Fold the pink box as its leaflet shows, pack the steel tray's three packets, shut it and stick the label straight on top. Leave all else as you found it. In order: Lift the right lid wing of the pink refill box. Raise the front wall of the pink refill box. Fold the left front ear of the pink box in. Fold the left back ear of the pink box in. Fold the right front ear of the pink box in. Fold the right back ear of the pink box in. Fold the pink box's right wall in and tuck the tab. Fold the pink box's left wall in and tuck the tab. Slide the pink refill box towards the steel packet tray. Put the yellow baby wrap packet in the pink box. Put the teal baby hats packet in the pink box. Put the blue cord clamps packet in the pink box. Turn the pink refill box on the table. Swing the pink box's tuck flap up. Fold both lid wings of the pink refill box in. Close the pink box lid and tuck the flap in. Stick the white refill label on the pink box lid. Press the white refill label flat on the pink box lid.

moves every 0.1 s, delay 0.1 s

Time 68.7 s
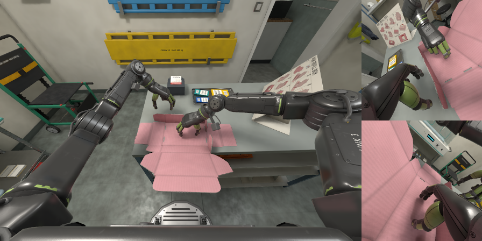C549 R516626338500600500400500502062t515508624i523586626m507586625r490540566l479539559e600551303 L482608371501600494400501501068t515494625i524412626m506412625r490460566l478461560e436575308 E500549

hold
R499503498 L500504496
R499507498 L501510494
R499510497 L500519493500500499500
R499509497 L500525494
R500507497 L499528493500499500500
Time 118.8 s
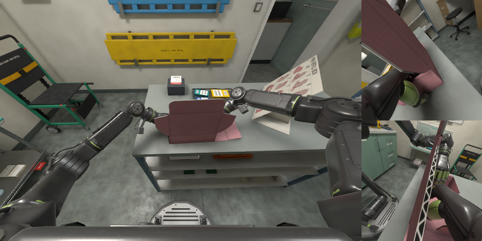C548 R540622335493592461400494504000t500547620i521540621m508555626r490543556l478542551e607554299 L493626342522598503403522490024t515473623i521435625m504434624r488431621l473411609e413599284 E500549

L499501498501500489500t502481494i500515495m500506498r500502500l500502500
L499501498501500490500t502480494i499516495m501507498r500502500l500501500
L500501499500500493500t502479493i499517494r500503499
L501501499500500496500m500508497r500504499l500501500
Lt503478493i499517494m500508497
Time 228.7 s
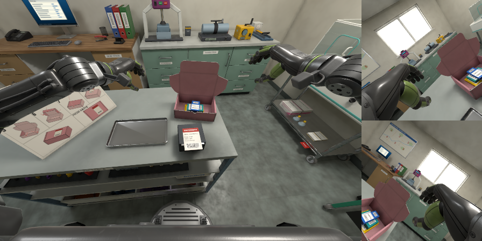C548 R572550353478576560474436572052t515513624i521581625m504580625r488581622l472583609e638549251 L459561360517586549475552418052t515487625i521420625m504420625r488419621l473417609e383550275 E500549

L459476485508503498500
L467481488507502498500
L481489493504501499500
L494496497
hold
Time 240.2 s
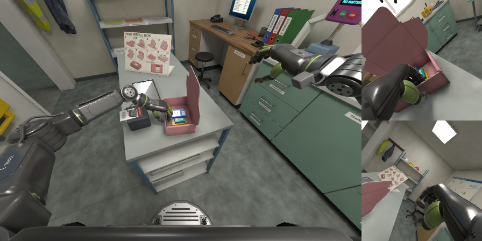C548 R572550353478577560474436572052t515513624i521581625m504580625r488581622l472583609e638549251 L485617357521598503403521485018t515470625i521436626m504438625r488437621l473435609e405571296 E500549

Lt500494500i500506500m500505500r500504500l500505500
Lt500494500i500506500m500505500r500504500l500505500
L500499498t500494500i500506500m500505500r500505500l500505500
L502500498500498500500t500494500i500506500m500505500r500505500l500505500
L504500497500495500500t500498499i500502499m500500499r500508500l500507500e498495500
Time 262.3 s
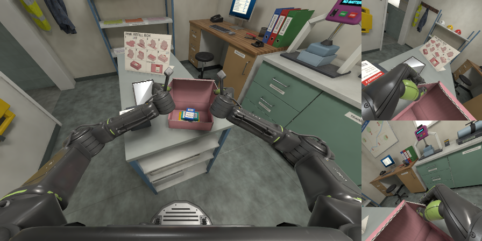C549 R550588377472546584595501531000t516540624i522552626m505553625r488552621l473548609e602585292 L489585382541546579589500454000t515459624i520447626m503447624r487446621l472449609e427586301 E500549

R486499499i497479490r500499500 L513498497
R489499499
R491500499i497479491m500494497r500499500 L507499498
hold
hold
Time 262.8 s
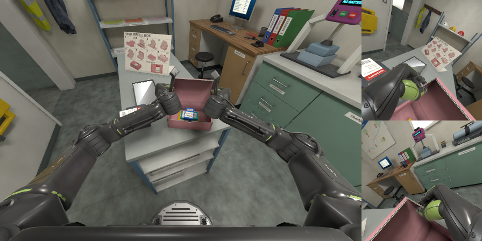C549 R547589377475546585596500528000t517541624i523554627m505552624r488550620l473548609e598586294 L492585382538546580590500457000t517459624i522446626m503448624r488448620l472449609e431586302 E500549

R492502496501497501500t501526488i497480491 L506501494502503499500t502475488i497518492m501505498
R491504492504497501500t500521490i497482492m500495498 L505504490504503498500t501479491i497516493m501503499
R490508487506498501500t499518492i498483493m500496498e499516491 L504508486505503497500t500482492i497515494r500499500
R490511484507498502500t500516493i499484493e497523487 L503510484507503496500t500484493i498514494m500503499
R491513483507498503500t500515494i499485494m500497498l500501500e496527483 L502512483508504496500t500487495i499514495e491519485
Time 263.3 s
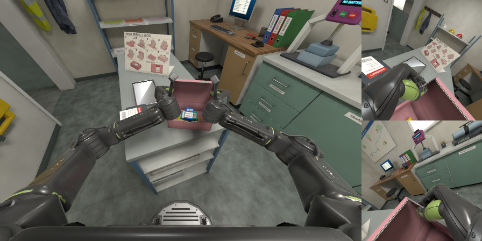C548 R546589374475540588596500528000t516540624i521554626m504553625r487550620l473548609e598589292 L492587379539541582590500457000t516459624i521445626m504446625r488448620l472449609e430589300 E500549

R491515483507498502500t500514495i499486495m500497499e496527481 L502511483508504496500t500488496r499499501e493524481
R492516484508497502500t499513495e497526479 L503512483508504496500t500489496i498513495m501504498e495526478
R493517485507496503500i499486495e498524476 L503514484507504496500i500513495e496526476
R494519487506496502500t499512496e499523475 L502516486506505496500t501489496e496524475
R494520488505495502500i499486495e499521475 L502516487505505497500m500504498r500501500e497523475
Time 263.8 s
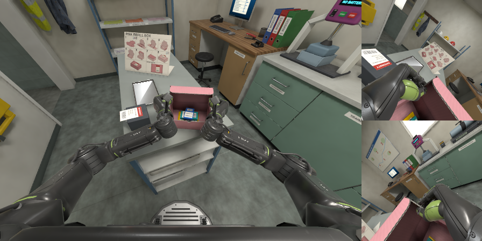C548 R544594366472524593596500529000t516540624i521555627m504554625r487552621l473549609e598602282 L490592371544525586589501455000t515460624i520444626m504445625r487446621l472449609e426601290 E500549

R494521489503495501500e500519476 L503517488503505498500e498521476
R495520490501495501500t500512496e499516477 L503517490502505499500t501489496e499518478
R496519492499495500500e500512480 L502516492500505500500e498513481
R496517494498495500500e501508485 L503514493r500501500e498509486
R496512496t502512496e499506489 L503510496t502488496e501507490
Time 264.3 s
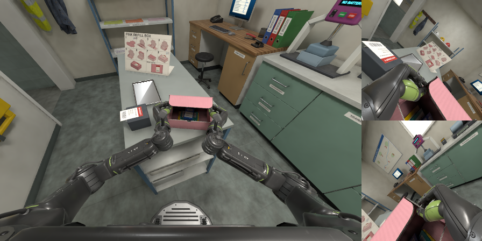C548 R544602361467517593594500533001t514539624i522555627m504555626r487553621l473549609e598611271 L489600366549518585587501450001t515461624i522445626m504445625r487447621l472449609e424611278 E500549

R496508498e497506492 L504506498e503506493
Rl496501501 Le502503496
hold
Rt503512496l492501501
hold
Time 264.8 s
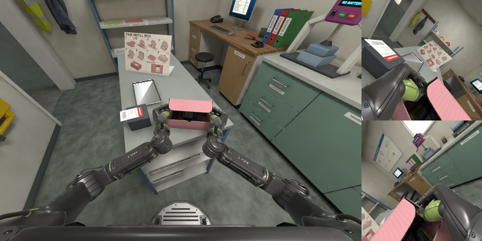C548 R544604360466517593594500534001t514538624i522555627m504555626r487552621l476549609e597613267 L489602365550517585586501450001t515461624i522445626m504445625r487448621l472449609e425614274 E500549

Rt504511497i498487495l491501501 Lt502491497i499509497m500503499
Rt504510497m500496498l490501501e499503498 Lt501497499i499503499m500501500
Rt503508498i499488496r501497499l489501501 Lt500501500i500499500m500499500r500499500l500499500
Ri500489496m500497499e497503496 Lt500503500i500497500m500497500r500496500l500496500
Rt503508498l490501501 Lt499505500i500495500m500495500r500494500l500495500
Rt502508498i499490496 Lt500509500i500488500m500491500r500489500l500487500
Rr500498499 Lt500506500i499491499m500491500l500490500
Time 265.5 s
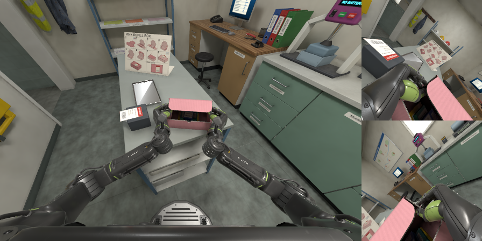C548 R544604360466517593594500534002t515537625i522555627m504555626r488552621l477549609e596614266 L490602365550518585586501449008t515464624i522440627m504442625r487444621l472446609e425614274 E500549

Rt502508498 L501500500500501500500i499495498m500493499l500493500
Rm501498499 L500499500500501500500t500501500i499502499m500497500l500495500
Li500503500m500501500
Li500503500m500503500
R497503499t501507498m500498499l491501501 L499499499m500503500
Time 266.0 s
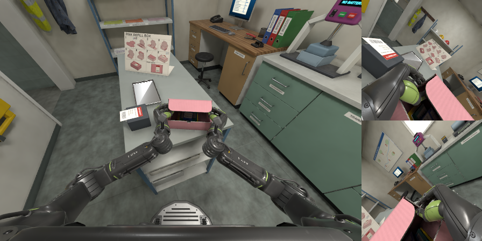C548 R543604360466517592594500535002t516537625i522554626m504554626r487551621l477549609e596614266 L490603365551518584585501448022t515470624i521433625m504433625r487435621l472434609e425614274 E500549

Re497504496 L499499497i500502500
L499499492i500502500
R497502499 L498498485i500503500
L497497478
L495496474499502500500
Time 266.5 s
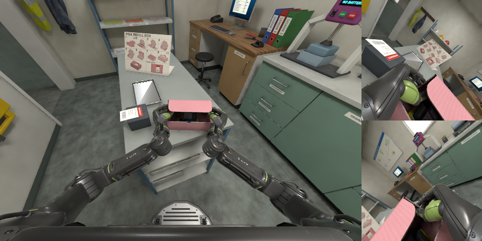C548 R543604360465517592594500535001t516538625i522553626m504554625r488551621l476549609e595615265 L490602362551519584585501448021t515471624i521435626m504435625r487435621l472433609e424614273 E500549

L486496479498506501500i500503499e472493488
R498503500i499494498r500501501 L477496487497511503500e456481489
L470495495497515504500i500499500e446470489
L468494499496516505500t500503499i500492500m500494500r500494500l501494500e444461490
L477490503498516507500t500517499i500480500m500486500r500482500l499483500
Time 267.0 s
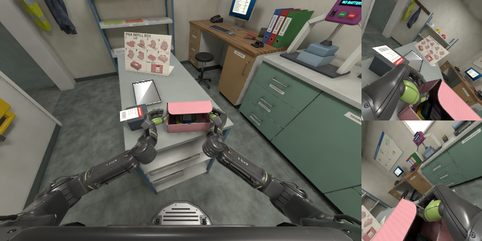C548 R543604360465517592593500536000t516537625i521552626m504553625r488551621l476550609e595615265 L482601353562524575577501436022t515473625i521438625m504436625r487435621l472433609e407608266 E500549

L489485506501515510500t500522500i500477500m500481500r501483501l500482501
L498481509503514512500t500516500m500484500r500486501l501488500
L502479511503514513500m500490500r500491500
L505479511504514513500l501496499
L505479511505513513500l500497499
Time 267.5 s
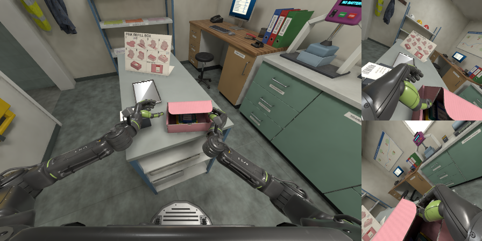C548 R543604360465517592593500536000t516537625i521552626m504553625r488551621l476550609e595615265 L477593356575536556555514417065t515493624i521413625m504414625r487414622l473414610e391590268 E500549

L505479510504513513500l500498499
L506479510504513513500
L510482509502512513500l500499500
L514486508499510514500
L521491505495508515500e508468527
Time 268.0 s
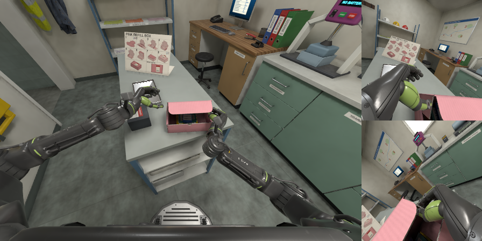C548 R543604360465518592593500536000t516537625i521552626m504553625r488551621l476550609e595615265 L480583361576551540528530409067t515494624i521412625m504413625r487412622l473410609e388575276 E500549

L526496502492506515500
L530498501491505516500
L531499501491505516500
L531499501491504516500
L530499502490504516500
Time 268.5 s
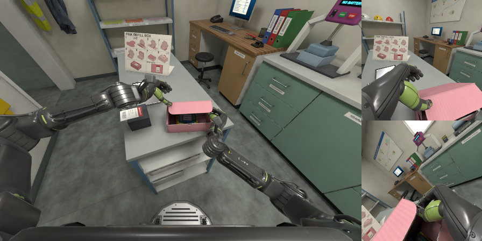C548 R543604360465518592593500536000t516537625i521552626m504553625r488551621l476550609e595615265 L493582362562575522509522403067t515494624i521412625m504413625r487412622l473410609e398561292 E500549

L530499502490505516500
L530499502491505516500
Ri500495499l492500500e501500500 L531500501491504516500e545476523
L531500501491504516500
L531501500493504513500
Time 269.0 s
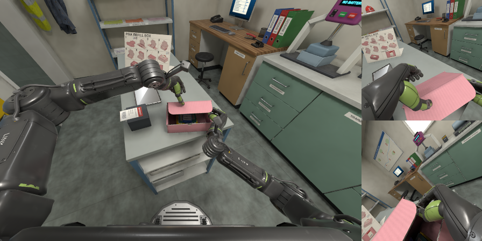C548 R543604360465518592593500536000t516537625i521552626m504553625r488551621l476550609e595615265 L509583362538592502496504400067t515494624i521412625m504413625r487412622l473410609e419549307 E500549

L530503499494503510500
L526504499497501506500
L521504498
L512503498
L505501499500500500500
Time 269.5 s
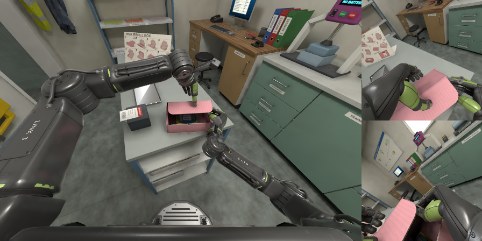C548 R543604360465517592593500536000t517537625i522551626m504553625r488551621l476550609e595615265 L523585361523597491492493401067t515494624i521412625m504413625r487412622l473410609e438545312 E500549

hold
hold
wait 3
L499499500
hold
hold
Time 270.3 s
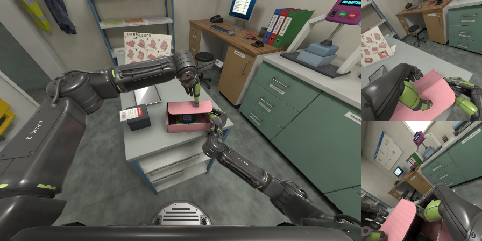C548 R543604360465517592593500536000t517537625i522551626m504553625r488551621l476550609e595615265 L524586361523597491492493401067t515494624i521412625m504413625r487412622l473410609e440545313 E500549

hold
Rt501515495i499492497m500497499r500499499l491500500 L499501496502498500500t500494500i500505500m500505500r500505500l500505500
Rt501516495l495500500 L499504492504495500500
Rt500505498i499498499m500499499r500499500l498500500 L499507487505492499500t500495500i500505500m500505500r500505500l500504500
R499502499t500498500i500501500m500502500r500502501l500501500 L499508485505491499500t500496500m500501500r500503500l500502500e499501500
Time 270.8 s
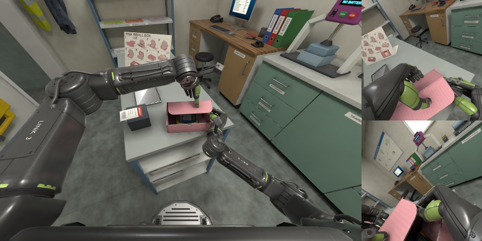C548 R543604360465517592593500536000t517537625i522551626m504552625r488550621l476550609e595615265 L524587360523597496497497400058t515489624i521417625m504417625r487416622l473415609e439545313 E500549

R499500499t500496500i500503500m500504500r500504501l500502500 L499507488505493499500t500487499i500507500m500503499e500499500
R498498499t500495500i500507501m500506500r500507500l499505500 L499505492504495500500t501479497i500511499m500506499
R499496494t499489500i500515500m500511501r500509500l498515501 L499502495t500502500i500499500m500501500
R499496486t499494500i500514501r500508500 L499501497500499500500t499509501
R501497478i499506499r500509500l498509500 Lt499514501i500494500
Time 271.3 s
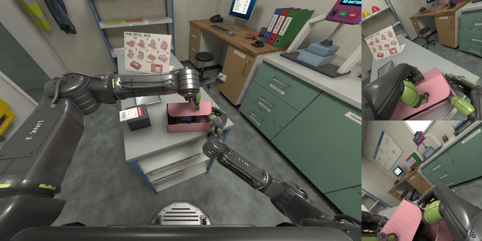C549 R543604358464518592593501536018t516528625i522563626m504562625r488559621l475560609e595615264 L524590356524597505507503400044t516480624i521422625m504419625r487418622l473417609e438545312 E500549

R503497474500498499500m500502500l498505500 Lt499509500i500498500
R508497478499494499500t499501500
R514497485498489499500l499502500 Lt500499500i500501500
R519496493498485498500 Lt501494500i500502500r500505500l500505500
R522496497497483497500e546466480 Lt501490500i500504500m500502500
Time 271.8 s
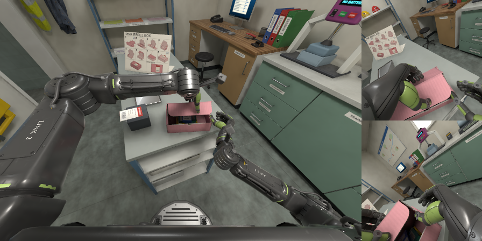C548 R547603348455521587589500547022t515528625i521565626m504565625r488566621l473568609e605612256 L524590356524597505507503400057t514491624i521419625m504418625r487418622l473417609e438546312 E500549

R523496500497482497500e541466476 Lr500501500
R521496500497481497500t500495500i500505500m500505500r500505500l500505500e536465477 Lt500493500m500502500r500501500
R517495503498482495500t500483500i500517500m500517500r500515500l500517500e530463488
R511494507499484492500t500478500i500522500r500515501l499521500
R506495511501485489500m500516500r500514501l500516499 Li500502500m500504500l500504500
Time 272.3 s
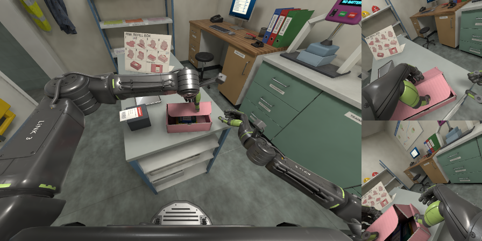C548 R557602348431529566568497573043t515518625i521576626m504576626r488576622l472580610e626594246 L523590356524597505507503400048t515483624i521422625m504418625r487419622l473421609e438546313 E500549

R502496513501486487500r500510500 Lt500498500
R501496513502486487500 Lt500499500i500501500
R500495513502486487500m500502500
R500495513502487487500 Lt500500499i500499500
R500495514502487487500
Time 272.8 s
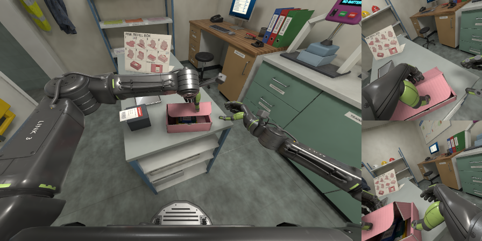C548 R558601355424545547544482588068t515505625i521588626m504588625r487589622l473591609e632580252 L523590356524597505507503400047t515483625i521424625m504419626r487420622l473425609e438546312 E500549

R500496514501486486500 Lt500501500
R500496513501487486500
R500495511502489488500
R499496509502490490500
R498496509501490491500
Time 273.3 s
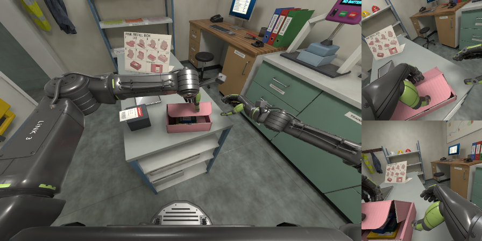C548 R559600361427561531518472594068t515505625i521588626m504588625r487589622l473591609e633566261 L523590356524597505507503400048t515484624i521423625m504420626r487420622l473425609e438546312 E500549

R498496508501491492500
R498496508502492492500
R498497508501492491500
R499497509501490490500
R500496512502488488500e477453528
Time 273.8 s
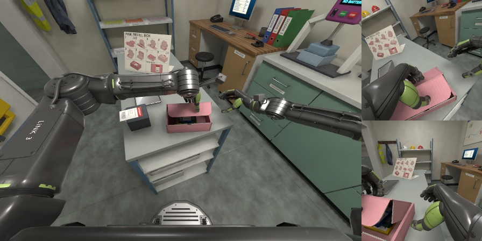C548 R559599366433571521497469595068t515505625i521588626m504588625r487589622l473591609e630548272 L523590356524597505507503400048t515484624i521423625m504420626r487420622l473425609e438546312 E500549

R500496513502487486500e474462527
R498498512501487486500t500496500i500504500m500504500r500504500l500503499e473471525
R496499512501487486500t500495500i500505500m500505500r500505500l500504498e473479524
R492502511502487486500e475489523
R489504511502486487500m500502500e476496522
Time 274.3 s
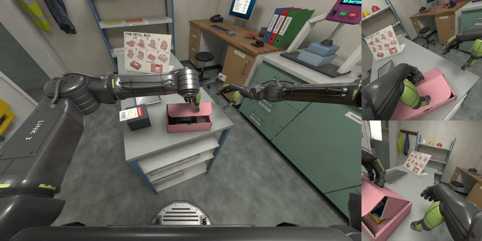C549 R559599373448585509466470589076t515501625i521592626m504592626r487593622l473593608e617529286 L523590356524597505507503400048t515484624i521423625m504420626r487420622l473425609e438546312 E500549

R487507510502486487500e476500522
R486507510502487487500e474500522
R486507510502487487500e474502521
R487507510502486487500e476507519
R486507510502486487500e476510518
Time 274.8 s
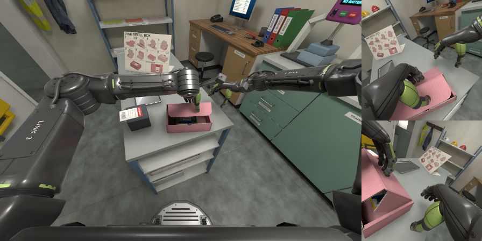C549 R554604379469595501438479576078t515500625i521593626m504593626r487594622l473591608e604528296 L524590355524597505507503400048t515484624i521423625m504420626r487420622l473425609e438546312 E500549

R486507510502487487500e476512518
R486507509502487487500e476513517 Lm500501500
R486508509502487487500e476515515
R486511507502488488500e476516514
R486516504502491491500e481518511
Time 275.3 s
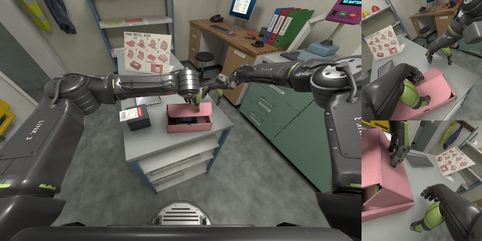C549 R548609384493600499418495557078t515500625i521593626m504593626r487594622l473591608e592533305 L524590355524597505507503400048t515484624i521423625m504420626r487420622l473425609e438546312 E500549

R485521499501495495500e489521508
R487522493501498498500e498519505 L500501498502500500500l500499500
R490517490e504513501 L500503496506500501500i500499500l500496500
R495510488500500500500e507507498 L500506494511500501500t500501500l500494500
R498503489e508504497 L500508493515500501500t499500500i500502500r500503500l499500500
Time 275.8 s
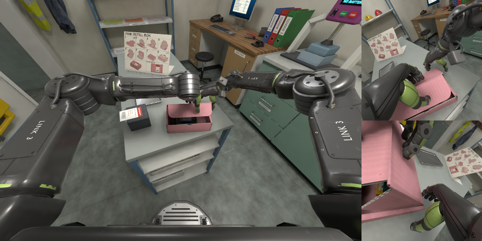C549 R542619382500600500414500551078t515500625i521593626m504593626r487594622l473591608e588541308 L524591355523597510507509401048t515484624i521422625m504420626r487420622l473423609e438546312 E500549

R499499492 L500510493518500500500t500492499i500504500m500502499r500507500l500503500
L500511493519500501500l500504500
R499499498 L500510494519501501500t500492499m500503499r500501500
Re498502501 L500509495519501501500i500503500r500502499l500502500e507510501
Re498502501 L500509496519500501500m500502500r500503499l500502500e509511501
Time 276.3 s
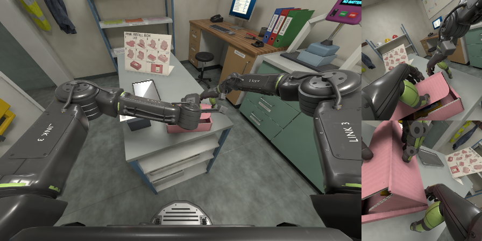C549 R542620380500600500414500551078t515500625i520594626m504593626r487594622l473591608e591541307 L524596354521589542506541409040t515480624i521425625m504423625r487423622l472425609e439550312 E500549

L500510497518500501500t500496500i500504499m500502500l500502500e509512501
Ri501499500 L500511496514500500500t500496500i500504499m500502500r500502500l500502500
L500513494510500500500m500502500l500502500
L500513493504500500500t500496500i500503500
L500512494499500500500m500502500r500502500l500501500
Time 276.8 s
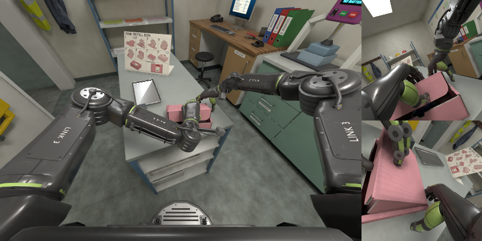C549 R542619380500600500414500552078t515500625i521593625m504593626r487594622l473591608e591541307 L524601352520576562506563422036t515477624i521428625m504425625r487425621l472428609e444556313 E500549

L500508495497500500500t501495499i500504500l500501500
L500505497m500503500l500502500
Lt500495499
L499501499499500499500
Ri501499500 Lr501502500
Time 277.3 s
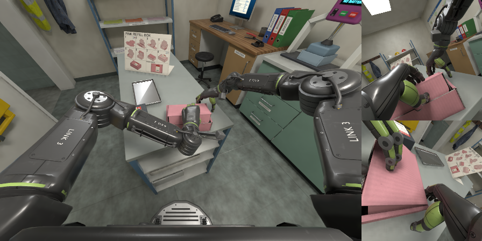C549 R542619380500600500414500552078t515500625i521593625m504593626r487594622l473591608e591541307 L524604351519577560506561421034t515477624i521429625m504426625r487426621l472430609e444559312 E500549

hold
Lr500502500
R499497501 L500500498497500501500t500498500i500501500m500501500r500501500
R500495504 L500500497493498503500t500501500i500499500m500499500r500499500
R503489506 L500501495490497504500t500503500i500497500m500497500r500497500l500497500e506492501
R507482506i500501500 L501502493487496505500t500506500i500495500m500496500r500495500l500495500e508493501
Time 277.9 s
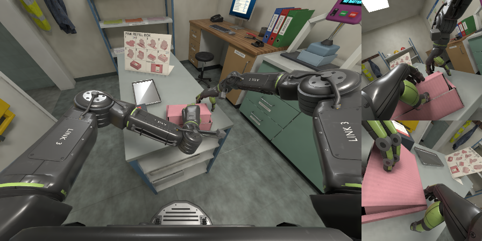C549 R542619381500600500414500551078t515500625i522593625m504593626r487594622l473591608e590541307 L524604350518581557506556418034t515476624i521429625m504425625r488426622l472430609e444558313 E500549

R512475503 L501504493488496505500t500508500i500492500m500494500r500493500l500487500e507496501
R517471500i499498500m500498500r500498500l499498501 L500508493490497504500t500507501i500493500m500495500r500494500e506503500
R524469495t500510500i499488500m500488500r500488500l499494501 L499511495i500494500r500497500e505507499
R531469491e523487487 L499514497498499500500r500501500e503510500
R533474487t500509500i500496500m500495500r500495500l500496500e527493484 L499515497t500501500i500501500e502510500
